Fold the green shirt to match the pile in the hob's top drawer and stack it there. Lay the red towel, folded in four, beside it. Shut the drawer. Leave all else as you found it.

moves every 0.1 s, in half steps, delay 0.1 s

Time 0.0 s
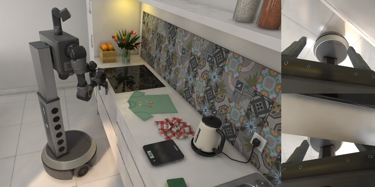C530 R421758705500600500567500426110e392726636 L387766765500600500567500426110e318725732

hold
B497500497
B491500488
B481500474
B472501461
R497498492 L498496494 B463502449
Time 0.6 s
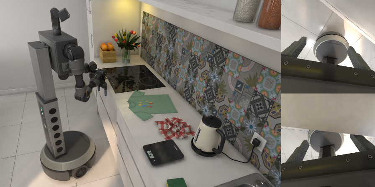C530 R419758698500600500564500423110e388726632 L388766760500600500564500423110e317725730

B455502439
L501498497 B449503432
B444504425
B441504421
B440504421
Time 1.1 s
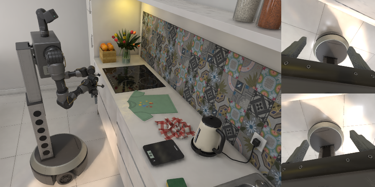C530 R404758661500600500544500410110e361726606 L389766729500600500544500410110e314725718

B440504420
B442504422
B445504426
B450504433
B456503443
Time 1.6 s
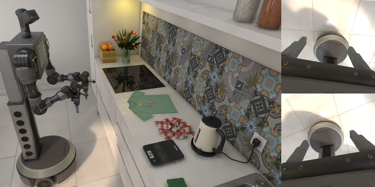C530 R375758624500600500518500402110e319726584 L380766694500600500518500402110e305725704

L501502502 B464502455
R503500503 B473501467
B484501479
L503502503 B493501490
R505502502 L503502503
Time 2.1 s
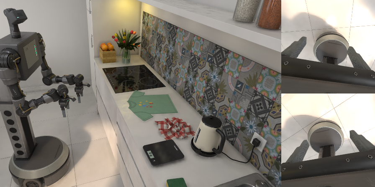C530 R358757611500600500505500400110e293726577 L371766679500600500505500400110e297725698

hold
hold
hold
hold
hold
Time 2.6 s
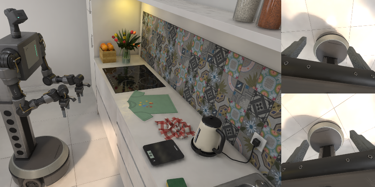C530 R359758611500600500505500400110e293726577 L371766679500600500505500400110e297725698

hold
hold
hold
B500500500
R500492500e500492500 L500492500e500492500
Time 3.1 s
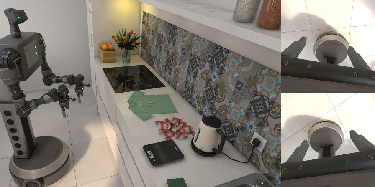C530 R359758611500600500505500400110e293726577 L372766679500600500504500400110e297725698

R500476500e500476500 L500476500e500476500
R500458500e500460500 L500458500e500460500
R500446500e503452501 L500446500e502452499
R500440500e503452503 L500440500e502452499
R500446500e503454501 L500446500e502454499
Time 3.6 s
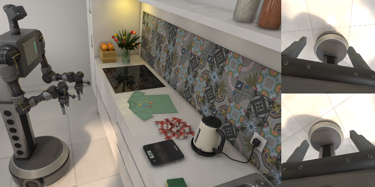C530 R359749611500600500505500400110e293720577 L372757679500600500504500400110e298719698

R500454500e500454500 L500454500e500454500
R500456500e500454500 L500456500e500454500
R500454500e500454500 L500454500e500454500
R500456500e500454500 L500454500e500454500
R500460500e497454499 L500460500e498454501
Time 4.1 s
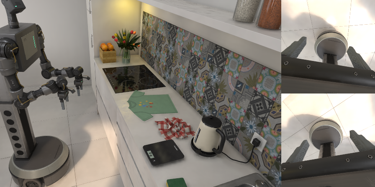C530 R359737611500600500505500400110e294709577 L372746679500600500504500400110e298707698

R500472500e495458498 L500472500e496458501
hold
hold
hold
R500498500
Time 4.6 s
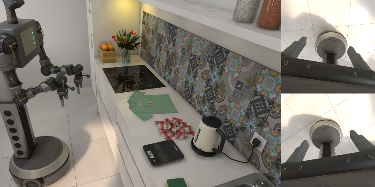C530 R359733611500600500505500400110e293701577 L371741679500600500504500400110e297700698

hold
R500498500
R515498499501500497500
R536496499500498494500
R564494500500498489500
R585490500501498487500
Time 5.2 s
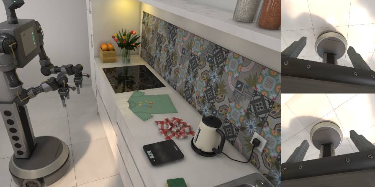C530 R363732611503600500505500400110e295701577 L371741679500600500504500400110e297700698

R596484501503498484500
R600480499502496482500
R599476497501496480500
R597472498501496480500
R597468498501498480500
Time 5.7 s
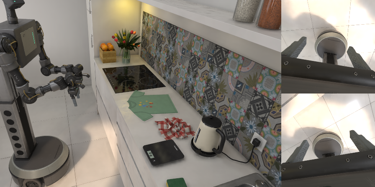C530 R386728611516599502508500400110e309699579 L372741679500600500504500400110e297700698

R596466499501496480500
R595462497501496480500
R593458498503496480500
R590454496502496478500
R590452495502496478500
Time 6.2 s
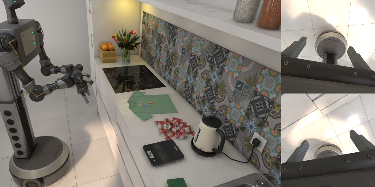C530 R409719610531595504511501401110e323694580 L372741679500600500504500400110e297700698

R586448492501496480500
R583444493501496487500
R577438495501494491500
R572434493502494493500
R567430492
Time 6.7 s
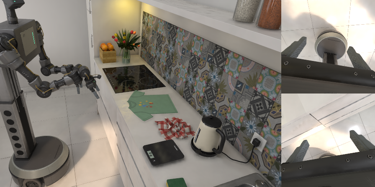C530 R430706609542590507515500401110e336687582 L372741679500600500504500400110e297700698

R564426494500496496500
R559422493500496496500
R555420493500494496500
R551416494
R549414495500496496500
